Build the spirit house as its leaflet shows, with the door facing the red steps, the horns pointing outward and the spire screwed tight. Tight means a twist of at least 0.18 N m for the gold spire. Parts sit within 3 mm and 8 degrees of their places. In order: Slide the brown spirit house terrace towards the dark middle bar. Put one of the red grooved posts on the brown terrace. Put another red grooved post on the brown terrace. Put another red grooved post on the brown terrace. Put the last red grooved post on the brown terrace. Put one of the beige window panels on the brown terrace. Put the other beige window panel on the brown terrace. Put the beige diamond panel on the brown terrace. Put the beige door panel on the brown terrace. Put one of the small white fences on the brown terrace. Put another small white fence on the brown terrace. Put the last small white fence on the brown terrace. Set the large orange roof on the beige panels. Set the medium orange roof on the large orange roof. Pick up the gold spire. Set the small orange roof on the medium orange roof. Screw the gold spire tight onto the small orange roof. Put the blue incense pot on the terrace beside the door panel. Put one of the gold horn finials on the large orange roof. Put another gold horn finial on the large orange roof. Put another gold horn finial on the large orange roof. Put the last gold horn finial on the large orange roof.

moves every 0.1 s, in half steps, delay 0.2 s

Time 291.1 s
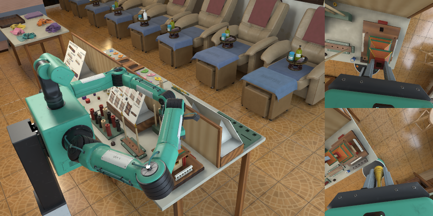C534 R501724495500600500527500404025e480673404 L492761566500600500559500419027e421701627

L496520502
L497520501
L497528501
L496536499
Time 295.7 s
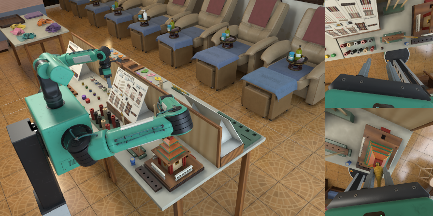C534 R491763564501600500592499461025e503674478 L401725647500600500527500404046e313692669

hold
hold
L499498494
L500498493
hold
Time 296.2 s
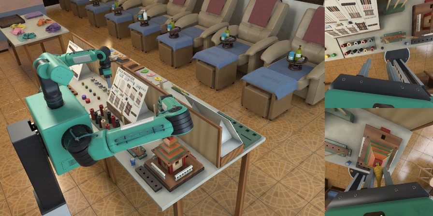C534 R491763564501600500592499461025e503674478 L401725647500600500528500404046e313692669

hold
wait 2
R499502502
R499504504502498501500
R500504507
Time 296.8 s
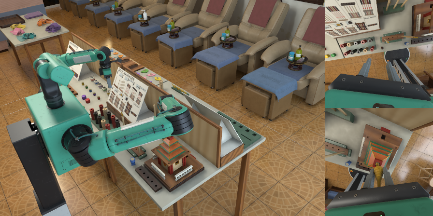C534 R491763564501600500592499461025e503674478 L401725646500600500528500404046e313692669

R501506506
R501508503
R500510500
R498508499
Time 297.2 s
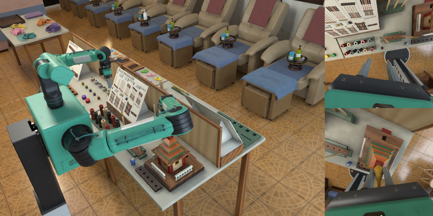C534 R492765566500600500592500462025e503676480 L401725646500600500528500404046e313692669

R499508497
R499508497
R499510497
R499508497e499502509
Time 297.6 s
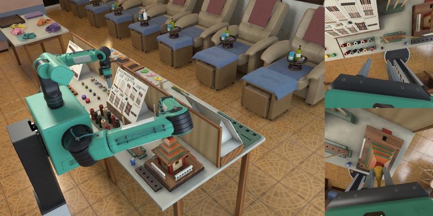C534 R492767567500600500592500462025e503677480 L401725646500600500528500404046e313692669

R499506497 Le502496501
R499498497e501504503
Re502510501
hold
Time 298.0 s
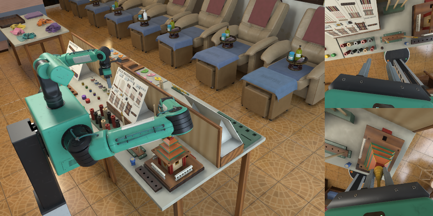C534 R492768567500600500592500462025e503677481 L401725646500600500528500404046e313691669

hold
R498498496
hold
R498498496499508502490
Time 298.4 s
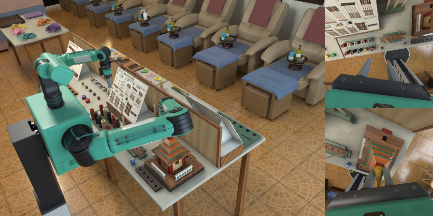C534 R492768567500600500592500462025e503678480 L401725646500600500528500404046e313692669

R499498497499526502500
R498498496500548500500
R498498496500576500500
R498498496500594500500e497490508
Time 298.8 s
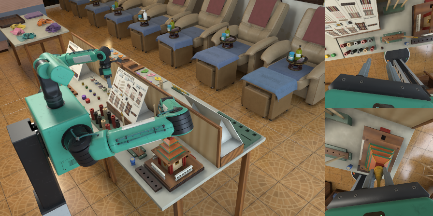C534 R492768567500600500584500445025e503677481 L401725646500600500528500404046e313692669

R498498499500602500500
R498498499500604500500
R499498497502604501500e496490509
R499498497502602501500
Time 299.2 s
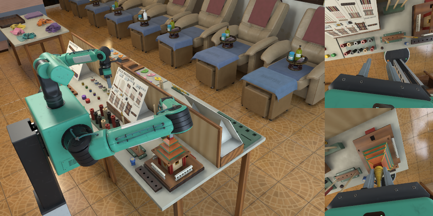C534 R491768567500600500517500401025e503675482 L401725646500600500528500404046e313691669

R499498497500602500500
R499498497500604500500e494486513
R499498497500604500500
R498498499500604500500
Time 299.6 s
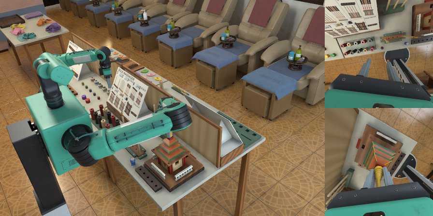C534 R492768567499600500452500412025e501672483 L401725646500600500528500404046e313692669

R501498498500602500500e494484513
R501498498500602500500
R499498497500604500500
R499498497500604500500e498498506
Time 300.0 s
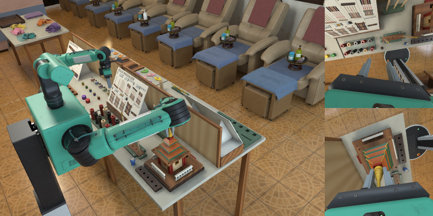C534 R492768567499600500405499469025e500668485 L401725646500600500528500404046e313692669

R501498496500602500500e503508499
R501498496500604500500
R501498496500604500500
R499498497500602500500e501504503
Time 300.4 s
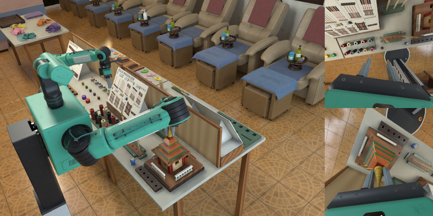C534 R492768567499600500410499544025e500667485 L401725646500600500528500404046e313692669

R499498497500602500500e503510499
R501498496500604500500
R499498494500604500500e502504501
R499498494500604500500e504512498
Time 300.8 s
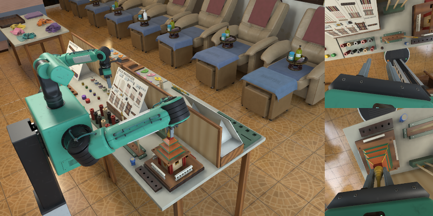C534 R492768567499600500465500594025e500667486 L401725646500600500528500404046e313692669

R499498494500604500500
R499498494500604500500
R498498496500602500500e504510498
R498498496500594500500
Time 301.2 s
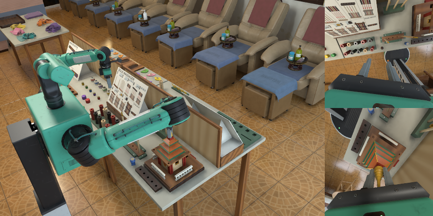C534 R492768567500600500540500592025e499666486 L401725646500600500528500404046e313692669

R498500496500574500500
R498498496500548500500
R498498496500522500500
hold
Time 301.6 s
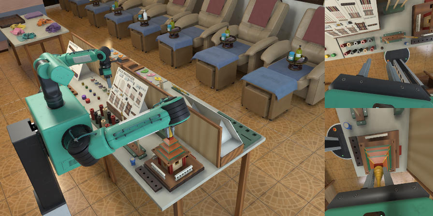C534 R492768567500600500582500558025e500667485 L401725646500600500528500404046e313692669

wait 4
R501500496
hold
hold
hold
R499500497500502500513
hold
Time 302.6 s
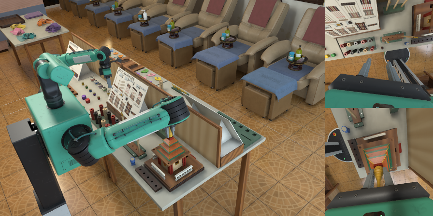C534 R492768566500600500583500556025e500667485 L401725646500600500528500404046e313692669

hold
hold
R498498496500492500500
R498498496500474500500
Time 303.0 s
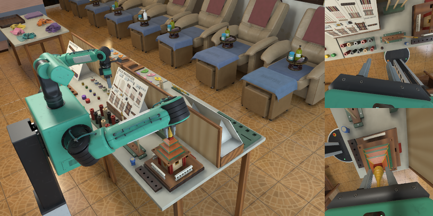C534 R492769566500600500584500555038e500667485 L401725646500600500528500404046e313692669

R499498497502452501500
R501498498502424501500
R502498497500406500500
R499498497501398498500
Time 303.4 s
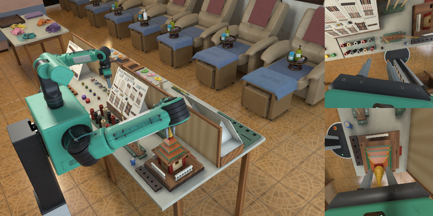C534 R492768567499600500560500580038e501669484 L401725646500600500528500404046e313692669

R499500497501396498500e505516496
R499498497500398500500
R498498499500398500500
R498500499500396500500
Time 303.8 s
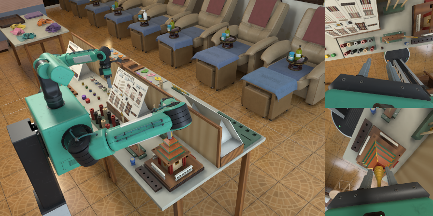C534 R492768567499600500489500599038e502673483 L401725646500600500528500404046e313692669

R499500497500396500500e503512499
R499498497500398500500
R497498498501398498500
R497498498501396498500
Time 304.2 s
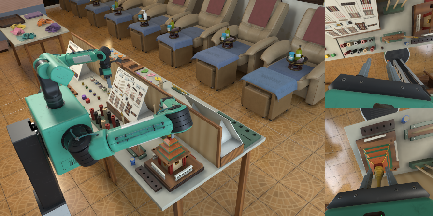C534 R492769567499600500429500571038e503675482 L401725646500600500528500404046e313692669

R498498496500396500500
R499498497500398500500e503512499
R499500497500398500500
R497498498500396500500
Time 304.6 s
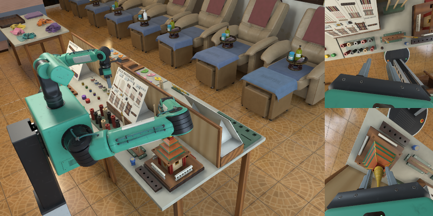C534 R492768567500600500400500503038e503678481 L401725646500600500528500404046e313691669

R498498496500396500500
R498498496500396500500e501508498
R498498496500398500500
R498498496500398500500
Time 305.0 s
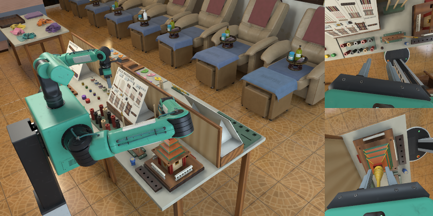C534 R492768567500600500426500433038e504681480 L401725646500600500528500404046e313692669

R499498494500398500500e502510497
R499500494500396500500
R501500496500396500500
R501500496500396500500e501508503
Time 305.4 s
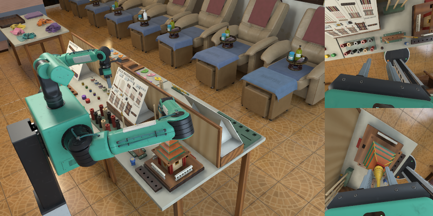C534 R492768567500600500493500400038e504682479 L401725646500600500528500404046e313691669

R499498497500396500500
R498498496500398500500
R499498494500406500500
R501498496500426500500
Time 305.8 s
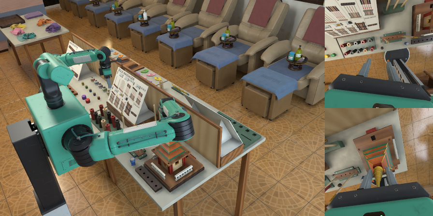C534 R492768567500600500564501423038e505684478 L401725646500600500528500404046e313692669

R501498496500452500477
R499498497500478500500
hold
hold
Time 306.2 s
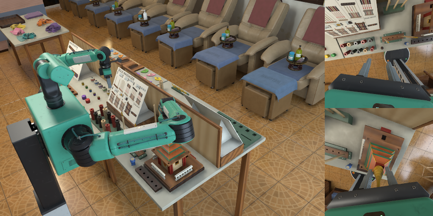C534 R492768566499600500592501461027e505685478 L401725646500600500528500404046e313692669

R499498497500508500500e498492506
R499498497500524500500e498492506
R499498497500548500500
R498498496500576500500
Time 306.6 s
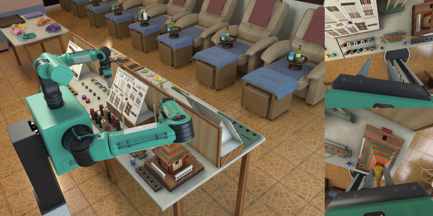C534 R492768566499600500591501458027e505684478 L401725646500600500528500404046e313692669

R498498496500596500500
R498498499500602500500
R498498499500604500500e498490511
R499498497500604500500
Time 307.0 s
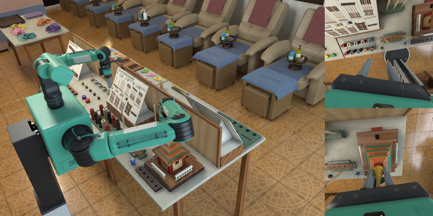C534 R492768566499600500552501415027e504684478 L401725646500600500528500404046e313692669

R499498497500604500500
R499498497500602500500
R499498497500602500500e498492511
R499498497500604500500
